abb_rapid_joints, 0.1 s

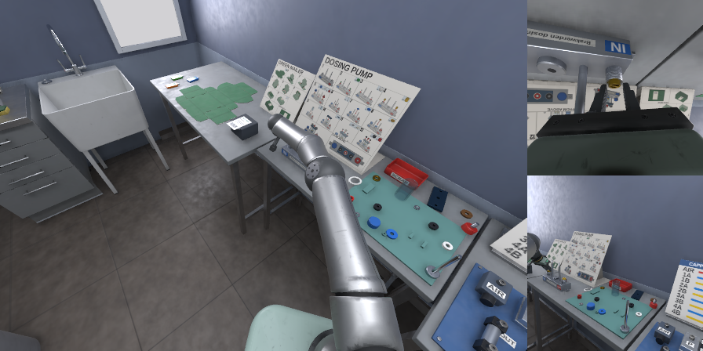R joints -13 77 38 36 -78 55 -108, 843 243 81, 61 -21 -76, 33 94 0, 28. Torso joints 576. Base. Camera 9 169 728, 65 17 -74, 25 -97 0
MoveAbsJ [-13.0,77.5,37.9,35.6,-78.1,55.1,-108.4], vmax, fine, tool0;
g_MoveTo 28.2;
Set_torso [575.8];
Set_base [0.0,0.0,0.0];

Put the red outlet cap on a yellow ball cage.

MoveAbsJ [-12.9,76.3,38.1,35.7,-77.3,56.0,-109.2], vmax, fine, tool0;
Set_base [-0.1,0.0,0.0];
